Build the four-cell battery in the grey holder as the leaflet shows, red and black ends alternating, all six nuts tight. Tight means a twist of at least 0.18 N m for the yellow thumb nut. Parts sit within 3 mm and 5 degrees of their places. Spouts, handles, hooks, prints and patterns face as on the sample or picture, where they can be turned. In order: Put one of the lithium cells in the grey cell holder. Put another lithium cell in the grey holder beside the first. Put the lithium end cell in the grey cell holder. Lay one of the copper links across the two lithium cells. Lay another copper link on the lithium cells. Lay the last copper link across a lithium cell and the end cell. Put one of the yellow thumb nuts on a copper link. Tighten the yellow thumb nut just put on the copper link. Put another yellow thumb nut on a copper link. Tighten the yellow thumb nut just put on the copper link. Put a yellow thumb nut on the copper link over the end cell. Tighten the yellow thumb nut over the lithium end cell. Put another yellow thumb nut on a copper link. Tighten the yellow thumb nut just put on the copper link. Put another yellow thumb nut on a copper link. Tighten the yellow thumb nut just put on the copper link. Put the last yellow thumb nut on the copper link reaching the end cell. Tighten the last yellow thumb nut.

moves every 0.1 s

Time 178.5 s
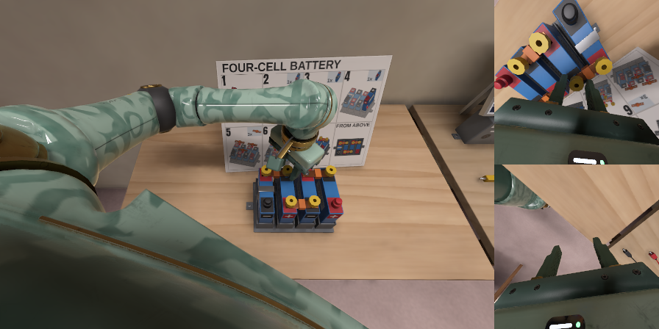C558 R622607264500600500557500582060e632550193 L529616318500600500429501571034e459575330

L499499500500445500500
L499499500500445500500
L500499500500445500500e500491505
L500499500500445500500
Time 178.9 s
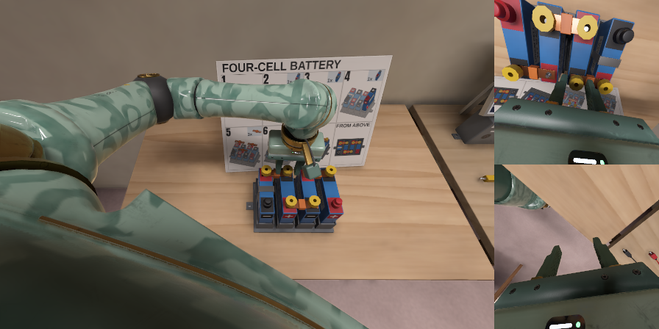C558 R622607264500600500557500582060e632550193 L529616318501600500400501496034e458571332

L500500499500445500500
L500499500500445500500
L500499500500445500500e501492504
L500499500500445500500
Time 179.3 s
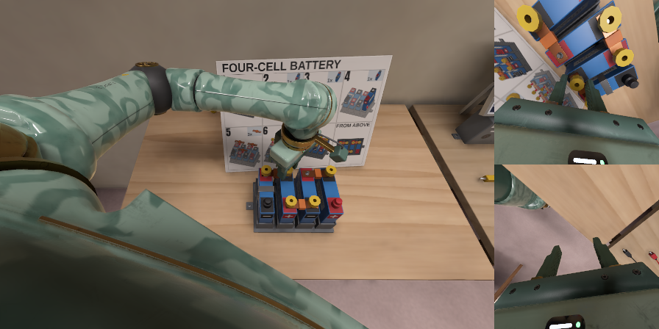C558 R622607264500600500557500582060e632550193 L529616317501600500436500423034e458567334

L500500500500445500500
L500499500499445500500
L500499500499445500500e501492503
L499500500500445500500
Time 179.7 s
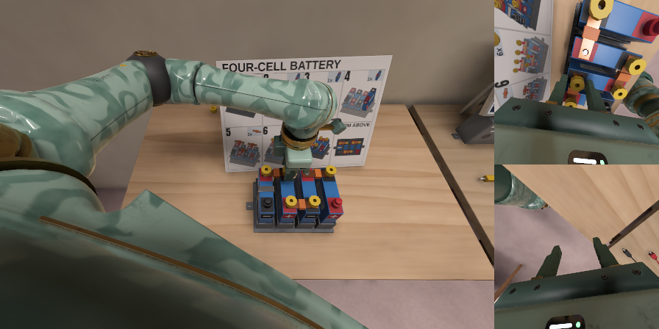C559 R622607264500600500557500582060e632550193 L529616318500600500512500401034e459562336

L500500499500445500500
L500499499500445500500
L500499500500445500500e501493503
L499499500500448500500
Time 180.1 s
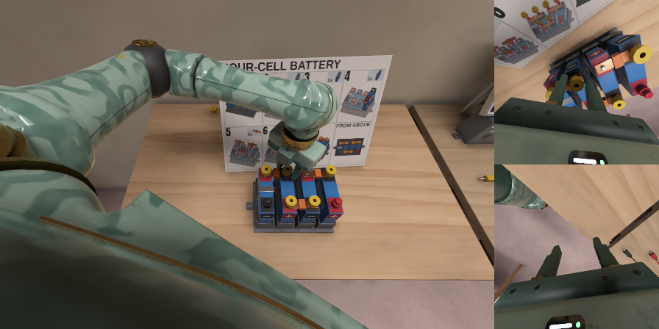C558 R622607264500600500557500582060e632550193 L529616317500600500581500441034e459558337

L499500500499464500500
L500499500500483500466
L500499500500495500500
L500500499500504500500
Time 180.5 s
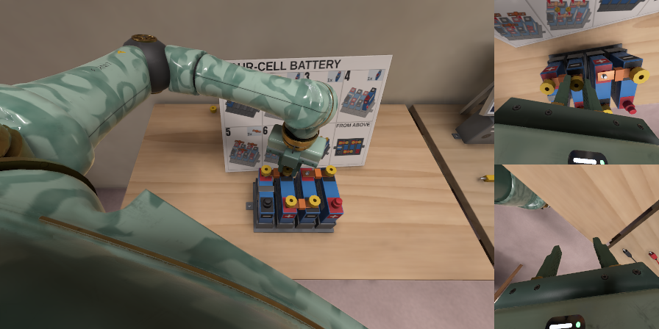C558 R622606264500600500557500582060e632550193 L529616318500600500593500462023e459557338

L499500500500524500500
L499500500500544500500
L499500500500554500500e497511496
L499500500500556500500
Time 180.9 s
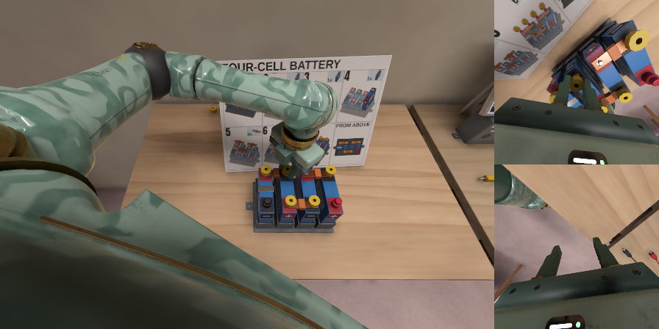C558 R622607264500600500557500582060e632550193 L529616318500600500551500414023e459560337

L499500500500556500500
L499500500500556500500
L499500500500556500500e498511496
L499500500500556500500
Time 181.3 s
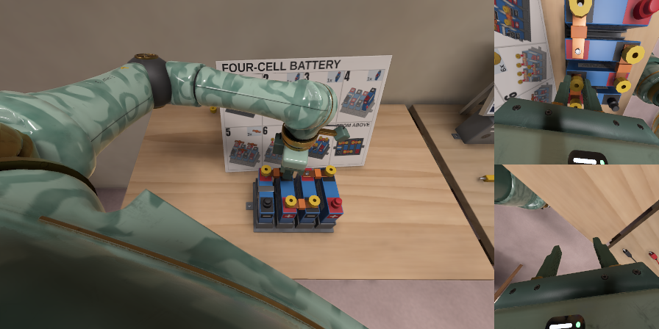C558 R622607264500600500557500582060e632550193 L529616317500600500471500404023e459563336

L498500500500556500500
L498500500500556500500e499511495
L499500501500556500500
L499500501500556500500
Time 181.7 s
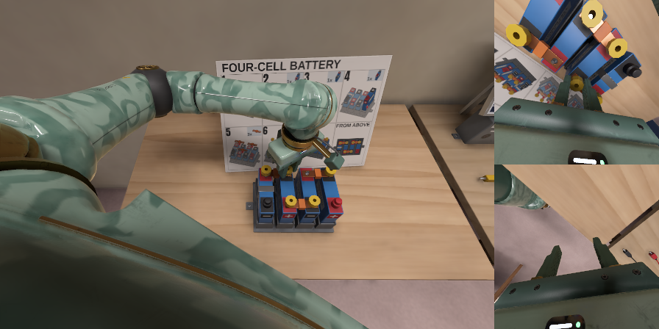C558 R622607264500600500557500582060e632550193 L529616317501600500409501458023e458568334

L499500501500556500500e500510495
L499500501500556500500
L499500501500556500500e500511494
L499500501500556500500
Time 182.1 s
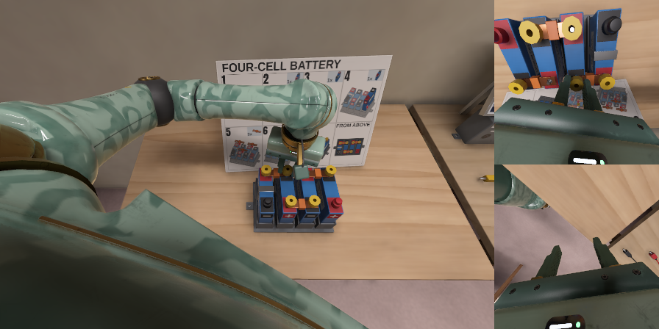C558 R622607264500600500557500582060e632550193 L529616317501600500408501540023e458572331

L499500501500556500500e501511493
L499500500500556500500
L500500500500556500500
L500500500500556500500e502511492
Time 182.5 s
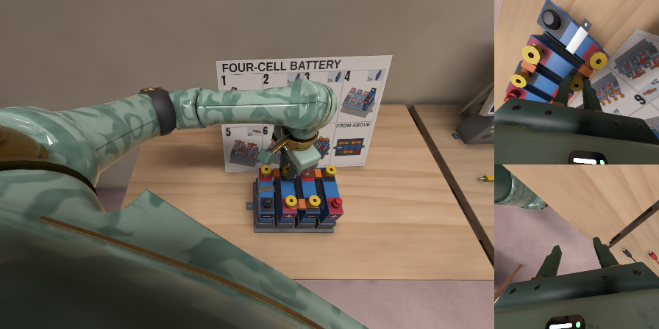C558 R622607264500600500557500582060e632550193 L529616317500600500468500595023e459576329

L500500500500556500500
L500500499500556500500e502512491
L500500499500555500500
L500500499500552500500e503512491
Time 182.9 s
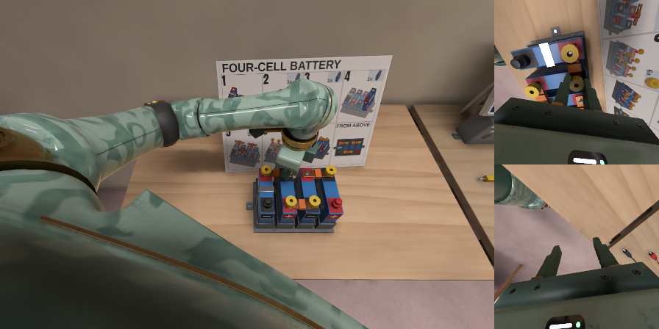C559 R622607264500600500557500582060e632550193 L529616318500600500548500588023e459581325

L500500499500533500500
hold
hold
hold
L499500498500499500511
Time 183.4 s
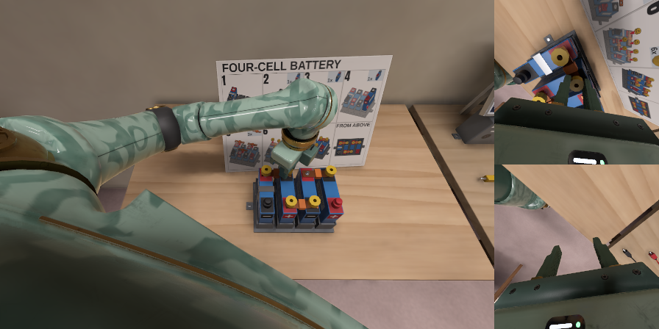C559 R622607264500600500557500582060e632550193 L529616318500600500564500577023e460583323

L499500498500495500500
L500500498500478500500
L500500499500461500500
L500500499500453500500e498491507
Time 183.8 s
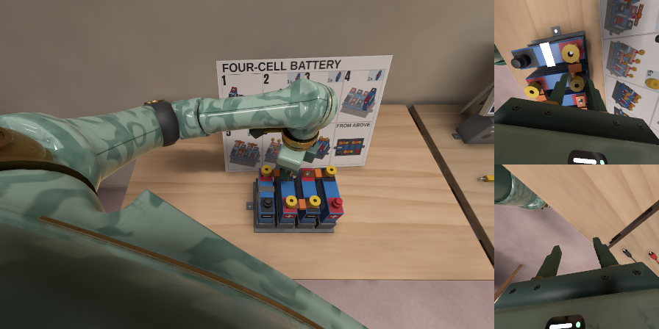C558 R622607264500600500557500582060e632550193 L529616318500600500530500595034e460581325

L500499500500450500500
L500499500500451500500
L499499500500451500500e499491506
L499499500500451500500
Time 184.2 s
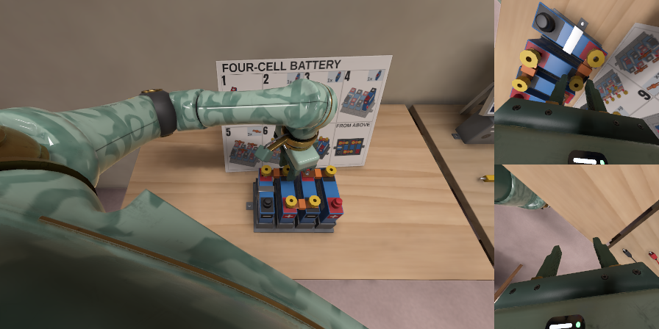C559 R622607264500600500557500582060e632550193 L529616317500600500458500591034e459577328

L500499500500452500500
L500500500500452500500e500492505
L500500500500455500500
L500499500500468500500
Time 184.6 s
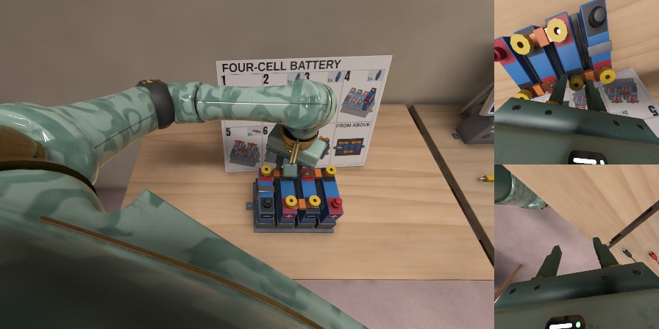C559 R622607264500600500557500582060e632550193 L529616318501600500411501545034e458573331

L500499500500484500466
hold
L499499499500503500500
L499500499500520500500
